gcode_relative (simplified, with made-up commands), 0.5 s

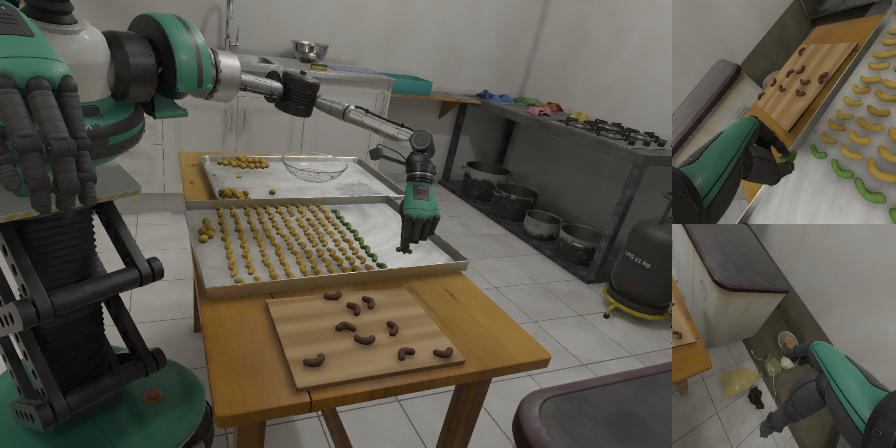R 488 -167 337, 0 0 -100, 100 0 0, 96, tips 15 -12 123, 21 106 124, 4 106 125, -13 107 122, -28 104 102. L 511 493 66, -1 2 -100, -63 78 2, 0, tips 15 -38 125, 16 -58 126, 7 -43 67, -10 -41 59, -21 -40 54. Base. Camera 903 -307 490, -54 74 -41, 76 63 13

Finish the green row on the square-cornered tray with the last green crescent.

T2 G91 G1 X-104.6 Y46.6 Z0.6 A-0.5 B-0.1 C-20.2 S0.0
